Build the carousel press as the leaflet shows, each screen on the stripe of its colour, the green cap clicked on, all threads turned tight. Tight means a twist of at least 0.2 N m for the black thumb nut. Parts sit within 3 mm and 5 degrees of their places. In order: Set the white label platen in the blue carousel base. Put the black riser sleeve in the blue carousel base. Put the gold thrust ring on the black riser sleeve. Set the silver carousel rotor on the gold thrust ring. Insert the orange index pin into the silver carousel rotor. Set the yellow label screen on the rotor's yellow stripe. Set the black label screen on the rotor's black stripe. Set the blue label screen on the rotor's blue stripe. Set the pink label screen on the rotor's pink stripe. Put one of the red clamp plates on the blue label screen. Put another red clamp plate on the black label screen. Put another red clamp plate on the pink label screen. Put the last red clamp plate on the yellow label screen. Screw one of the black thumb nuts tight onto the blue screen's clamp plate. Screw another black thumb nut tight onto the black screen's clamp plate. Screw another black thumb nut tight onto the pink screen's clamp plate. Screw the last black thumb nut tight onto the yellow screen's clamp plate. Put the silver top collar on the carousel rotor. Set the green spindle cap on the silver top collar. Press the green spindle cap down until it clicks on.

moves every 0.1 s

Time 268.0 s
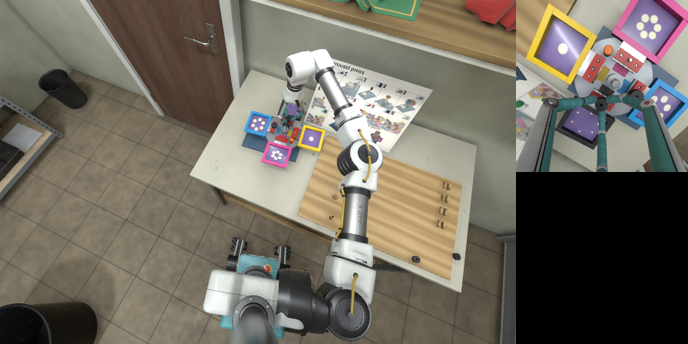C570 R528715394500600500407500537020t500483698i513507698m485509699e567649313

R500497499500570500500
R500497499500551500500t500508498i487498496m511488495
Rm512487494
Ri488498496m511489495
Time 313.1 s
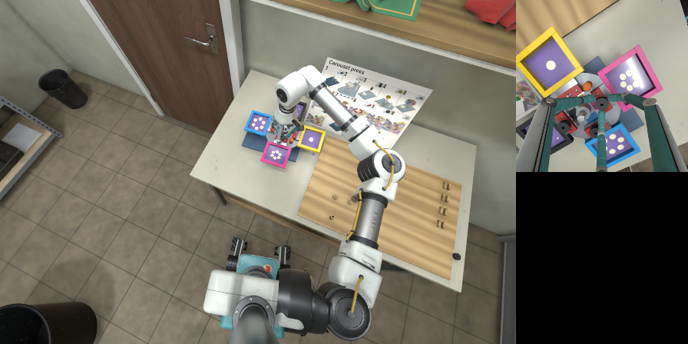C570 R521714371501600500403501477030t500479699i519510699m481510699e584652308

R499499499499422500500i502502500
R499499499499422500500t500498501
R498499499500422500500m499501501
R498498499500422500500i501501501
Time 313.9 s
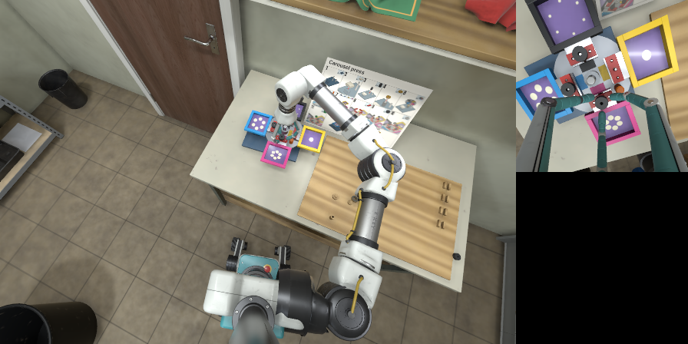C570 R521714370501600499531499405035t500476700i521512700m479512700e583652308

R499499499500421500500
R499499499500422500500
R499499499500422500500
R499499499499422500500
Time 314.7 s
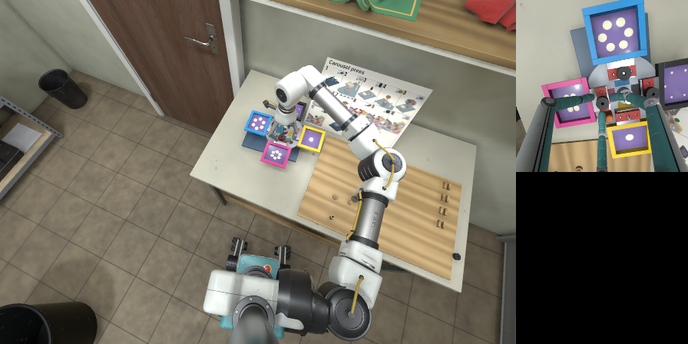C570 R521714370501600500580499560035t500476700i521512700m479512700e583651308

R499498499499422501500
R499498499499422501500
R499499500500422501500
R499500499500422500500
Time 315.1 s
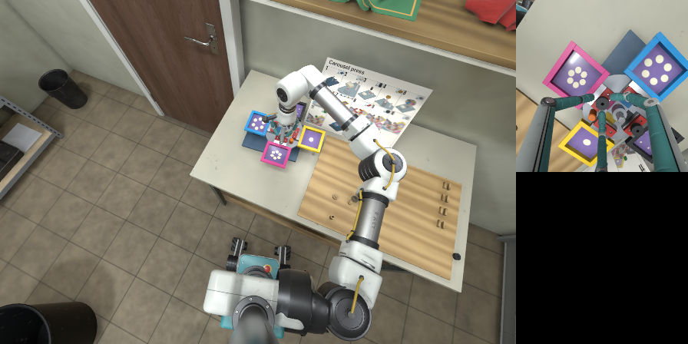C570 R521714371500600500505500600035t500476700i521512700m479512700e584651308

R499501499500426500500
R499500499500446499500
R499500499500470500500
hold
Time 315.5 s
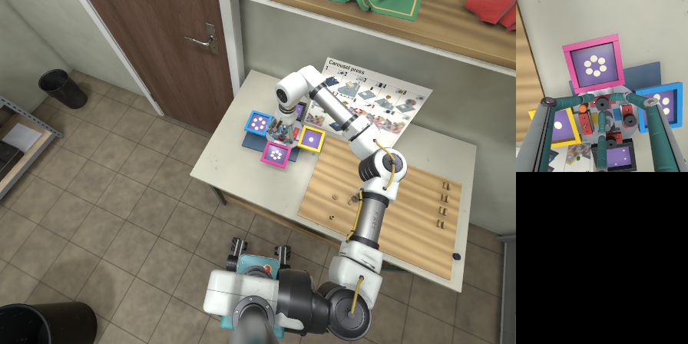C570 R521714370501600500450500586035t500476700i521512700m479512700e584651308

hold
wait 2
R499499499500501499500t500505500i495497500m505497500
R499499499500502499500
R499498499500504500500t500505500i495497500m505497500
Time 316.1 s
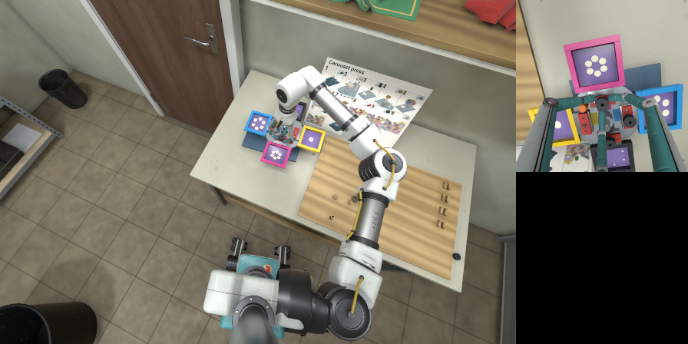C570 R521714370501600500449500586027t500480700i517510700m483510700e584651308

R499498499500509500500t500504499i494497498m505497498
R499498499500527500500t500508497i489494496m511494496
R499499499500548500500t500504498i493497497m507496497
R499498499501564500500i493497498m506495498
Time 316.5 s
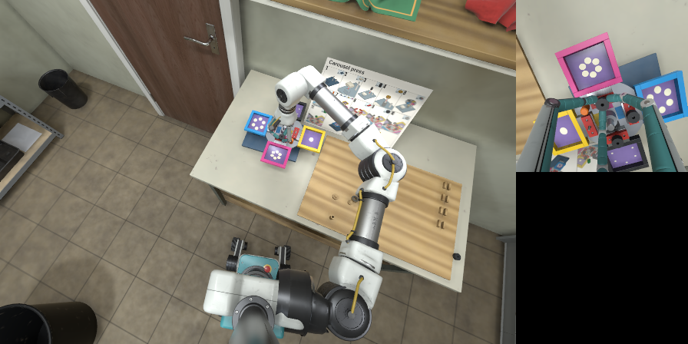C570 R521714370501600500465501593021t500484699i516507699m485510699e584651308

R499498499501571500500t500504499i491497497m507494497
R499498499501573500500t500506498i488496496m509492496
R499498499500574500500t500507498i487496496m510492496
R499498499500574500500
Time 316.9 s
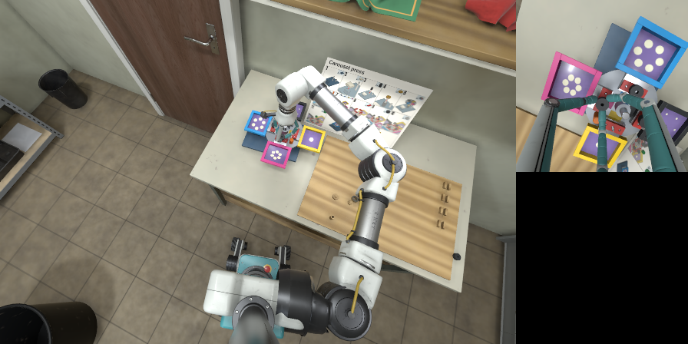C570 R521714370500600500541500591021t500484698i515507699m485509699e584652308

R499498499500574500500
R499498498501574499500i487497496
R499498498501574499500
R499498498501574499500t500507498i486497496m510492496e500498500
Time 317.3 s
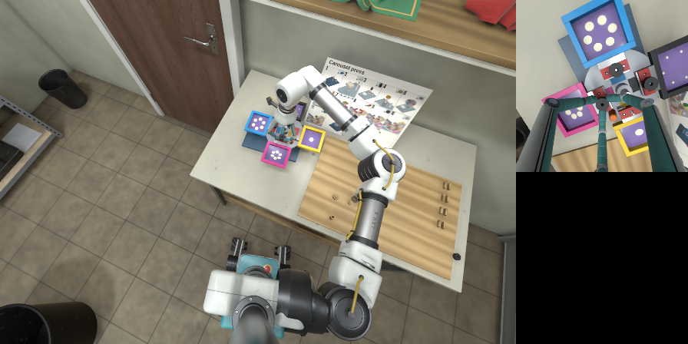C570 R521714370501600500595500530021t500484698i515507699m486509699e584652308

R499498498501574500500t500509498i484496495m511491496
R499498498501574500500t500510497i483495494m513490495
R499498498500574500500i482495494
R499498498500574500500i483495494
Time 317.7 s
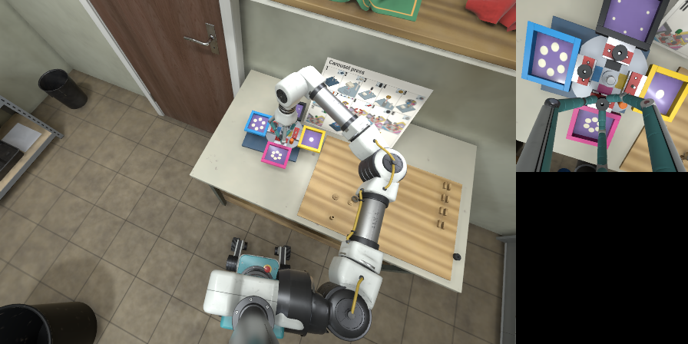C570 R521714370501600500580500440020t500484699i515507699m485509699e584651308

R499498498500574500500t500509497i484496495m512491495
R498498498501574500500
R498498498501574500500i485497495
R498498498500574500500
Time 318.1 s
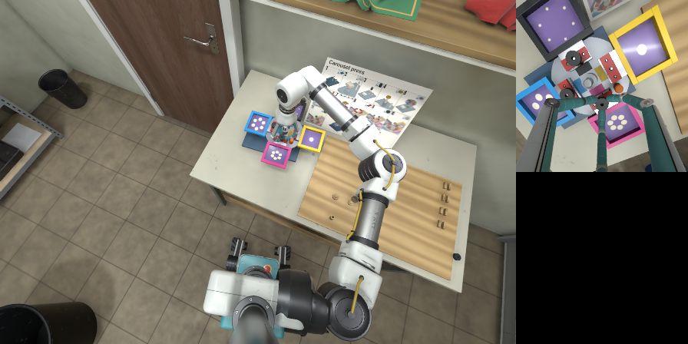C570 R521714370500600500509500400021t500483699i515507699m485508699e584652308

R498498498500574500500
R498498498500574500500
R498498499500575499500
R498498499500575499500
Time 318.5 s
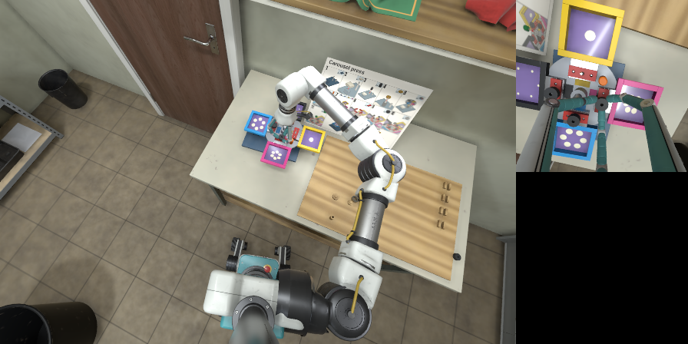C570 R521714370500600500431500427021t500483699i514507699m485508699e584652308

R498498499501574500500
R498497499501574500500
R499497499501574500500
R499498499500574500500
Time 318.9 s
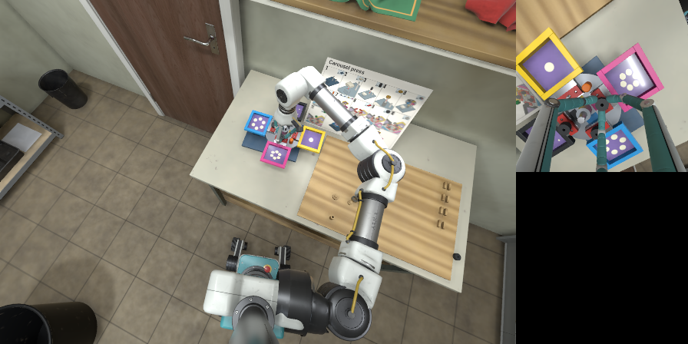C570 R521714370500600500400500503021t500484698i514508699m484508699e583653308

R499498499500570500500i485495495m515491495
R499498499500551500500
hold
R499498499500511499500
